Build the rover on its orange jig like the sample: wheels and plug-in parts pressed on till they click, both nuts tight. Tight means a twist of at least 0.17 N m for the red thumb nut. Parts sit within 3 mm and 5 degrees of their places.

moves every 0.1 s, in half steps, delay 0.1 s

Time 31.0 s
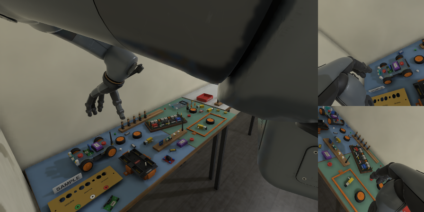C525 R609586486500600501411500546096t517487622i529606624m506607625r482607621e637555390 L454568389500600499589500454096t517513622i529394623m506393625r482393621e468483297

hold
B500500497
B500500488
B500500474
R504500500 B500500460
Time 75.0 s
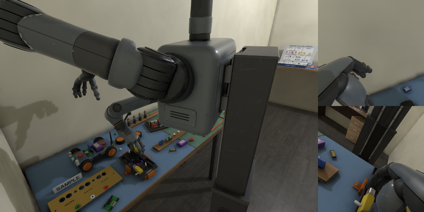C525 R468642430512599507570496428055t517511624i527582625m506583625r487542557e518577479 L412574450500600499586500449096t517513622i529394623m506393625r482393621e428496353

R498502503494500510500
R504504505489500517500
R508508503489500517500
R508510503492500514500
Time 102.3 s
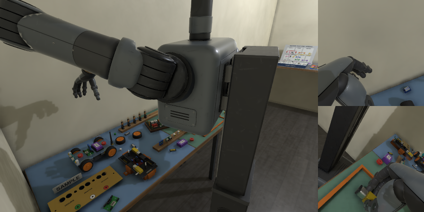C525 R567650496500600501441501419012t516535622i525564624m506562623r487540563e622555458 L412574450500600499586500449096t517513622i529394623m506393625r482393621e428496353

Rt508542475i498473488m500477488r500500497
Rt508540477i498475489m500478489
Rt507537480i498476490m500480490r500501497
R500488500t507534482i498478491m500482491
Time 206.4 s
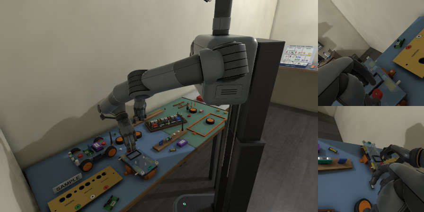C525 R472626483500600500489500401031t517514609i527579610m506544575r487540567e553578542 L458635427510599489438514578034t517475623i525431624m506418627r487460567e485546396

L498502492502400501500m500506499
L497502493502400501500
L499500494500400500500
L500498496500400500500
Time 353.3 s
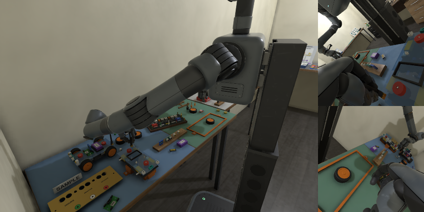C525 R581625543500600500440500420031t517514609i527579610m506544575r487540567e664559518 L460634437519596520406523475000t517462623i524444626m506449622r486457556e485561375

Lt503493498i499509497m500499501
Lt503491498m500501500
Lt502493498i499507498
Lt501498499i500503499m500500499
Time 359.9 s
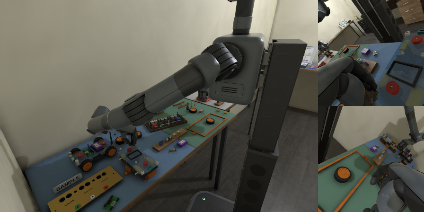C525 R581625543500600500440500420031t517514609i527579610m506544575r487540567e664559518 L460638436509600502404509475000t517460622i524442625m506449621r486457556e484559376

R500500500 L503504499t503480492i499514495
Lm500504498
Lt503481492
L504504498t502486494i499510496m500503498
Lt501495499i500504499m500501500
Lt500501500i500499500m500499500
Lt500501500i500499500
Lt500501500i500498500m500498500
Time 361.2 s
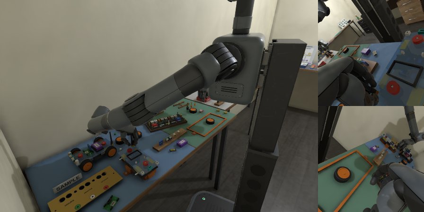C525 R580625543500600500440500420031t517514609i527579610m506544575r487540567e664559518 L460638436509600503404509475013t517468622i525435625m506442621r487458559e484559376

L500500500i500501501m500498502r500501505
Lm500502500r500501504
Li500501500r500501503
hold
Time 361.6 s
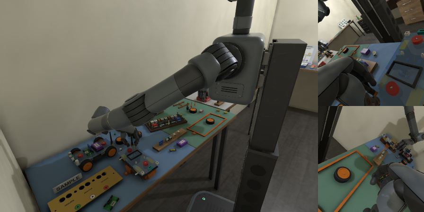C525 R580625543500600500440500420031t517514609i527579610m506544575r487540567e664559518 L461639436509600502404509475022t516472623i525434625m506433625r487459565e484559375

Lm500501500
L500496500t500503500i500497500m500498500
L500478500t500504500m500497500
L500458500
L500438500i500499500
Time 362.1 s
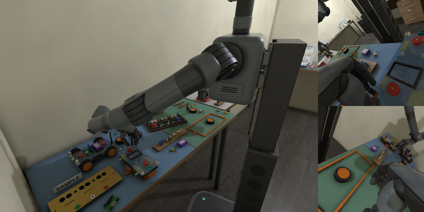C525 R580625543500600500440500420031t517514609i527579610m506544575r487540567e664559518 L461637436508600502404509475025t516474623i525432625m506432625r487460567e484558375

L500428500
L500436500
L502452497
L508466486500504500500
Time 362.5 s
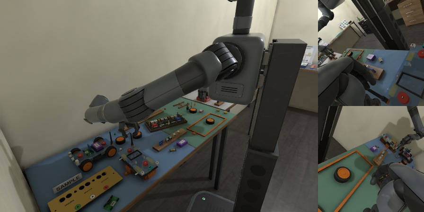C525 R581625543500600500440500420031t517514609i527579610m506544575r487540567e664559518 L461623436508600502404508475028t516476623i525431625m506431625r487460567e483552370

L517476473499510502500
L531490451498518503500
L542504432498524503500
L549516422500526504500
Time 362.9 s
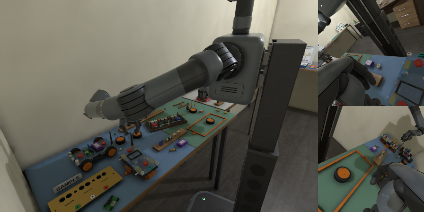C525 R580625543500600500440500420031t517514609i527579610m506544575r487540567e664559518 L464618431506600501402507482028t516476623i526431625m506431625r487460567e484547363

L549522422500526504500
L547530425500526504500
L544536429500526504500
L541542434500524504500
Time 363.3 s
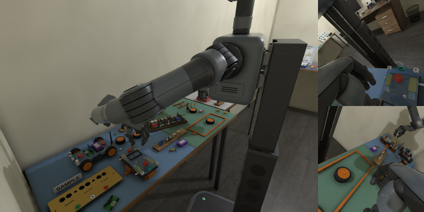C525 R581625543500600500440500420031t517514609i527579610m506544575r487540567e664559518 L474622414503600500400503501028t516476623i526431625m506431625r487460567e489543351

L536546442501520503500
L523544463499512502500
L512536481499506502500
L503522495500502500500
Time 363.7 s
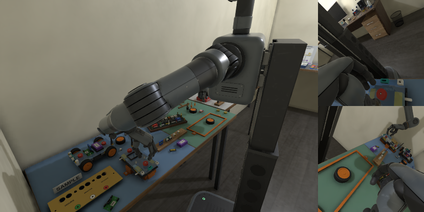C525 R581625543500600500440500420031t517514609i527579610m506544575r487540567e664559518 L482631402500600500401500516028t516476623i526431625m506431625r487460567e493542345

hold
L500500500
hold
hold
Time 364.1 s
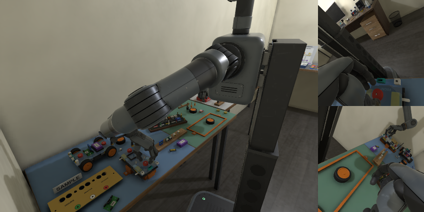C525 R580625543500600500440500420031t517514609i527579610m506544575r487540567e664559518 L482634401500600500401500517028t516476623i526431625m506431625r487460567e493543345

hold
L497510498
L496518495
L496518495
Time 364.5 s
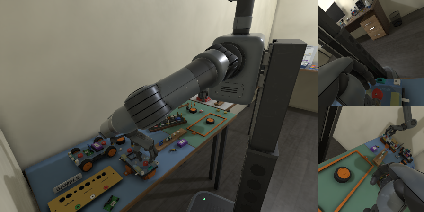C525 R581625543500600500440500420031t517514609i527579610m506544575r487540567e664559518 L482635401500600500401500517028t516476623i526431625m506431625r487460567e493543346

L498512499
L500508500
L501506498i500497500
hold
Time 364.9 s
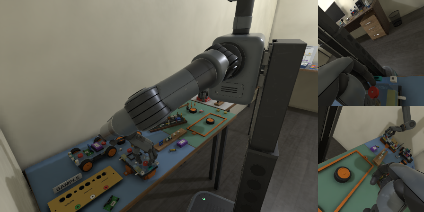C525 R581625543500600500440500420031t517514609i527579610m506544575r487540567e664559518 L481638401500600500401500517027t516476623i525433624m506431625r487460567e493545346

Li500496500
Lt500497500i500500501m500503500
Lt500495500i500502501m500505500
L501500498i500503500m500505500
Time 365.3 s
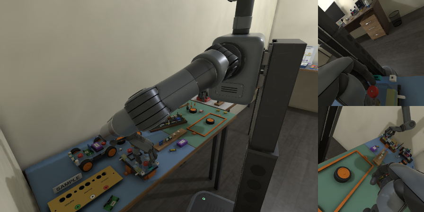C525 R581625543500600500440500420031t517514609i527579610m506544575r487540567e664559518 L481638400500600500401500517027t516475623i525432624m506432625r487460567e493545346

Lt500496500i500505500m500505500
Lt500496500i500505500m500500499
Lt501491498i500504499m500505498
Lt504471489i499513495m500515494r500500498
L499500502500502500500t505466484i499517493m500518492r500500497
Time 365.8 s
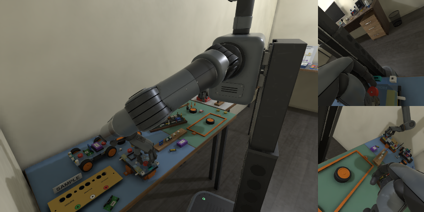C525 R581625543500600500440500420031t517514609i527579610m506544575r487540567e664559518 L482638400500600500401500517018t516470624i525436625m506436624r487460567e493545346

Lt504469486i499516494m500516492r500500497
L499498502t504469486i499517494m500517492r500500497
L500498504t504470487m500517493r500500497
L497498508t503472488i499516494m500516493r500500497
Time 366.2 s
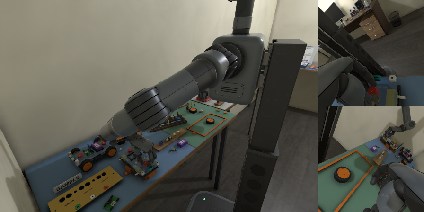C525 R580625543500600500440500420031t517514609i527579610m506544575r487540567e664559518 L482638400500600500402500517015t517468623i525437624m506437624r487460563e493545346

L499500509t503473489i499515495m500515494r500500497
L500500507t502476491i499513496m500513495r500500497
L500500507t503474490i499514495m500514494r500499497
L500504504t503473489i499515495
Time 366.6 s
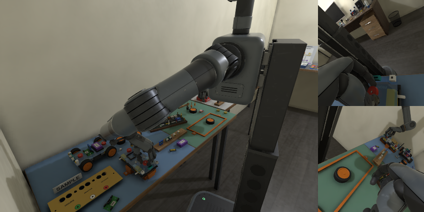C525 R580625543500600500440500420031t517514609i527579610m506544575r487540567e664559518 L481638402500600500401500517015t517468623i525436625m506437625r487460559e493545347

L499504502t503472488i499516494m500516493r500499499
L499504502t502473489m500515493r500499499
L499504502
L500504500
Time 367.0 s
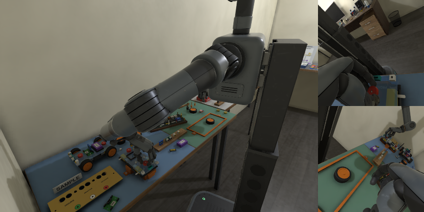C525 R581625543500600500440500420031t517514609i527579610m506544575r487540567e664559518 L481639402500600500401500517015t517468623i525436625m506437625r487458557e493546348

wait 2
Lt501485496i499508498m500508497
Lt500501500i500501500m500501500
Li500499500m500499500
Lt500501500i500498500m500498500
Lt500501500i500498500m500498500
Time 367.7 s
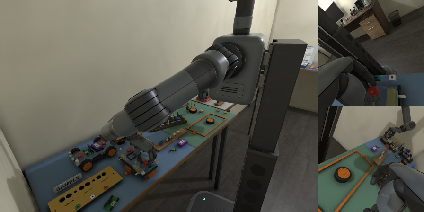C525 R581625543500600500440500420031t517514609i527579610m506544575r487540567e664559518 L481639402500600500402500517019t518471623i525435625m506436625r487458557e493546348

Lt500502500i500497500m500498500
Lt499505500i500495500m500495500r500501504
Lt499506500i501494500r500502506
L501502498m500497500r500502506
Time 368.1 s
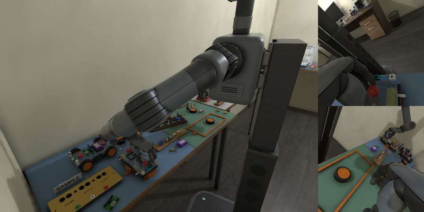C525 R581625543500600500440500420031t517514609i527579610m506544575r487540567e664559518 L481639402500600500402500517025t517474623i525433624m506432625r487459559e492546348

L502502497t499504500i501495500r500500506
Li500495501
Lt500501500i500498501r500500503
Lt501493499i500501500m500503499r500500501
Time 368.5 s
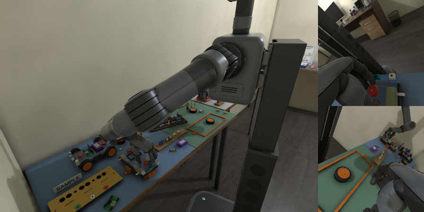C525 R581625543500600500440500420031t517514609i527579610m506544575r487540567e664559518 L481639402500600500402500517031t516478623i526431624m506430625r487460566e493546348

Lt502483497i500505499m500508498r500500498
Lt502475493i499510497m500511496r500500497
L500494500t501484495i500507498m500507497
L500482500t500498499i500499500m500498500r500500501
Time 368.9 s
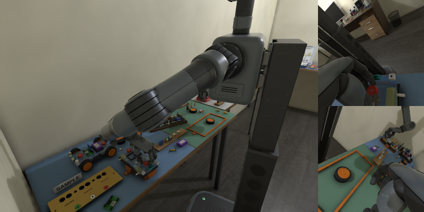C525 R581625543500600500440500420031t517514609i527579610m506544575r487540567e664559518 L481639402500600500402500517017t517468622i525434623m506435623r487460564e493546348

L500470500t500512501i501491501m500490501r500500502
L503468499t500516501i501489501m500487501r500500503
L496470495t500516502i501491501
L485474486500504500500t500508501
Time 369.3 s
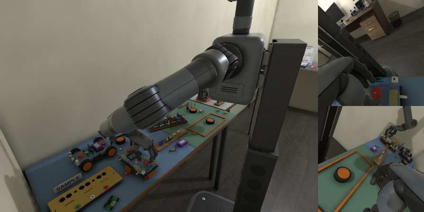C525 R581625543500600500440500420031t517514609i527579610m506544575r487540567e664559518 L481634402500600500402500517039t517480623i526424624m506424624r487460566e493543346

L468480468500508500500
L453490450500512500500
L444500439500514500500
L440510434500516500500
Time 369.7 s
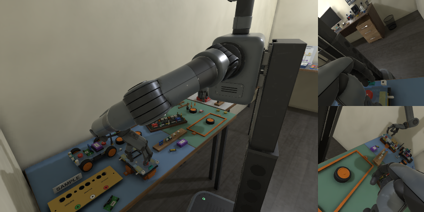C525 R580625543500600500440500420031t517514609i527579610m506544575r487540567e664559518 L474630394500600500403500524047t517485624i526422625m506422624r487460567e493540345

L440522434500518500500
L441530435499516502500
L447540441499514502500
L455550448499512502500
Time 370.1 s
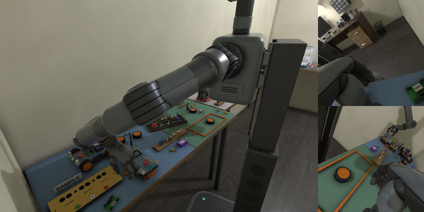C525 R580625543500600500440500420031t517514609i527579610m506544575r487540567e664559518 L461635380500600500406500535047t517485624i526422625m506422624r487460567e493540346

L468552464499510502500
L483544482499506502500
L494530494
L498514499
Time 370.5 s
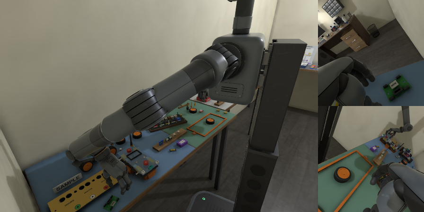C525 R580625543500600500440500420031t517514609i527579610m506544575r487540567e664559518 L455645373500600500409500541047t517485624i526422625m506422624r487460567e491546350

hold
hold
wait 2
Lt508499500i500502500m500508500r501507500
Lm500511503
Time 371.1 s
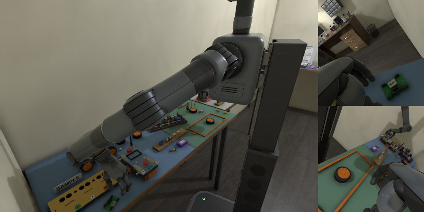C525 R581625543500600500440500420031t517514609i527579610m506544575r487540567e664559518 L455646373500600500409500541047t517485624i526422625m506422624r487460567e491548351

Lt506499500i500502500m500521492r500505500
Lm500521491
Lm500520489
Lm500517487
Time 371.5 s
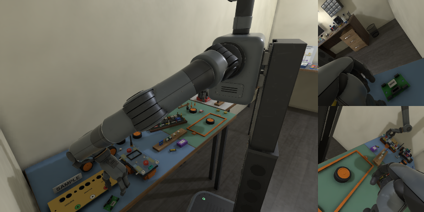C525 R581625543500600500440500420031t517514609i527579610m506544575r487540567e664559518 L455646373500600500409500541034t525484624i526424625m506443619r488467567e491548351

Lm500516486
Lm500514485
Lm500510486
Lm500505489
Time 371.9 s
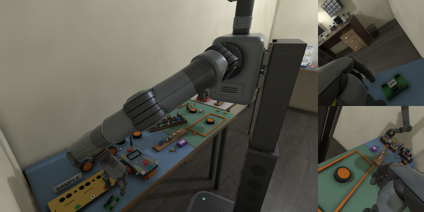C525 R581625543500600500440500420031t517514609i527579610m506544575r487540567e664559518 L455646373500600500409500541023t525484624i526424625m506465602r488467567e491548350

Lm500501492
Lm500499493
L499502497m500499493
L496510488499500497500m500499493
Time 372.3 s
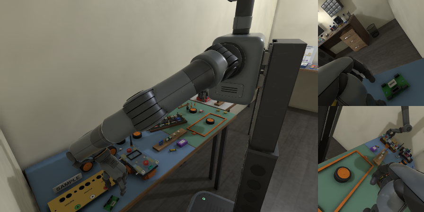C525 R581625543500600500440500420031t517514609i527579610m506544575r487540567e664559518 L455646373500600500409500541021t525484624i526424625m506469589r488467567e491548350

L491520480501500494500m500498493
L491526485m500498494
L495526492m500498495
L499516497
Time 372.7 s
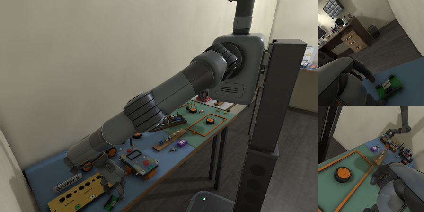C525 R581625543500600500440500420031t517514609i527579610m506544575r487540567e664559518 L453650370503600501409502541022t525484624i526424625m506467579r488467567e491551353

hold
hold
Lt500499501
Lt500501500i499507500
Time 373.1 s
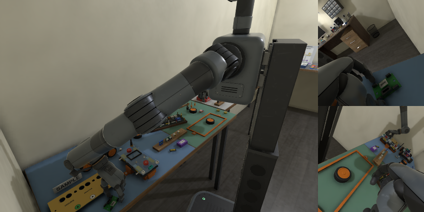C525 R581625543500600500440500420031t517514609i527579610m506544575r487540567e664559518 L453652370502600501409502541023t525484624i526424625m506465577r488467567e491552354

R500500500 Lt499489500i499508500
Lt499482499
Lt499482499
L502502501i500504499
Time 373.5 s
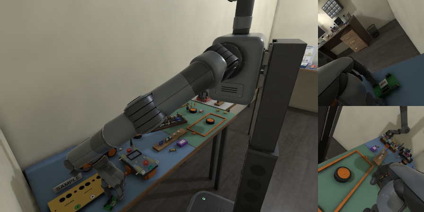C525 R581625543500600500440500420031t517514609i527579610m506544575r487540567e664559518 L453651370502600501409502541013t524477624i526430625m506465577r488467567e491552353

Li499509498
Lt502491498i499512497
Lt503491498
Lt504491498
